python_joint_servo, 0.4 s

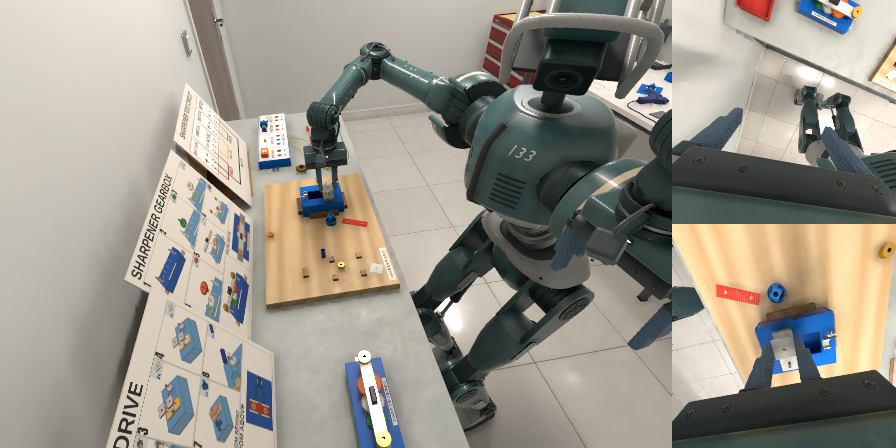R joints 115 66 -117 116 -83 82 -34, 401 -299 107, 0 0 -100, 99 -15 0, 29. L joints 32 127 4 124 139 -101 29, 231 347 335, 0 0 -100, 0 -100 0, 110. Torso joints 377. Base. Camera 595 513 706, -19 -72 -67, -95 29 -5
right.servo_j([1.999, 1.147, -2.035, 2.021, -1.445, 1.434, -0.600])
right.gripper.move(0.029)
left.servo_j([0.551, 2.210, 0.066, 2.158, 2.421, -1.763, 0.508])
left.gripper.move(0.110)
torso.move(0.377)
base.move(0.000, 0.000, 0.000)

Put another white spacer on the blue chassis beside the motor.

right.servo_j([1.983, 1.141, -2.042, 2.025, -1.466, 1.420, -0.597])
right.gripper.move(0.023)
